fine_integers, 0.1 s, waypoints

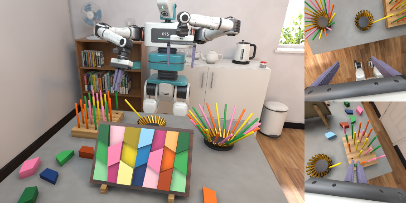R 607 -192 196, 40 -13 -90, -35 -94 -2, 9. L 417 144 312, 0 0 -100, 0 -100 0, 128. Base. Camera 1652 271 598, -90 -21 -39, -24 97 1
60661,-19197,19579,29601,-5383,6664,862,41659,14352,31236,31399,29,-11,12800,0,0,0

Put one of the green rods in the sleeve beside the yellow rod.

59184,-18318,23894,30807,-5349,7473,0,41672,14335,31229,31404,31,-4,12800,-5,-11,-1
